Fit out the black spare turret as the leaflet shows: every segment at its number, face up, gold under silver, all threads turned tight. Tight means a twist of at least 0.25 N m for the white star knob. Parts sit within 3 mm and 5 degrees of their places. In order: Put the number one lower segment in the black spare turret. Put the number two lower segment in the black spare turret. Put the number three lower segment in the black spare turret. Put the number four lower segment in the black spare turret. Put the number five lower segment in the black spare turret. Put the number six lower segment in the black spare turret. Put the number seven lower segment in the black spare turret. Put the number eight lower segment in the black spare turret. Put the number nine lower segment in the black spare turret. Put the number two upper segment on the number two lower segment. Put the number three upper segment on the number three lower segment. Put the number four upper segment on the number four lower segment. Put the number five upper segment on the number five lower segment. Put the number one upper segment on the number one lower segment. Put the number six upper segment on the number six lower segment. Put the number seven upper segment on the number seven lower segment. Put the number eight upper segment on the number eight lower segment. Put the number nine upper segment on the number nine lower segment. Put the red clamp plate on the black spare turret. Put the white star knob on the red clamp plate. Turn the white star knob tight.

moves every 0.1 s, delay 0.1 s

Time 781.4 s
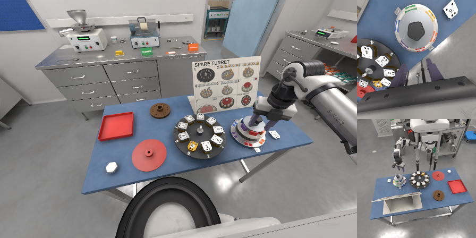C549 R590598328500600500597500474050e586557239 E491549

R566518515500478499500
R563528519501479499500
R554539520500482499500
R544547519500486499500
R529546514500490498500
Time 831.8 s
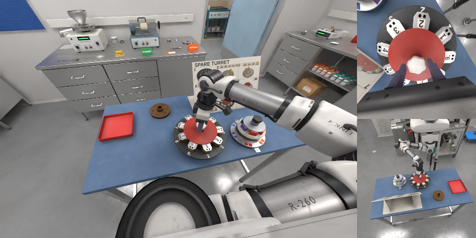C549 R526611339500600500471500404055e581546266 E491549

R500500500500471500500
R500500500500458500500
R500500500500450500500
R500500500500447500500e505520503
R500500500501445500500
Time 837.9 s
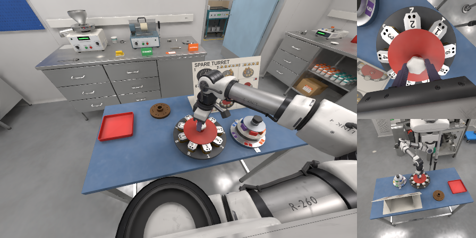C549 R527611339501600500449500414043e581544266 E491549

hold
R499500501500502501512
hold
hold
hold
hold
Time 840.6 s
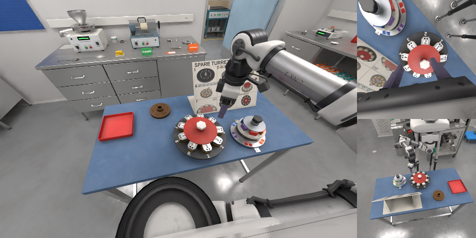C549 R544584338499600500462500407070e581540255 E491549

done
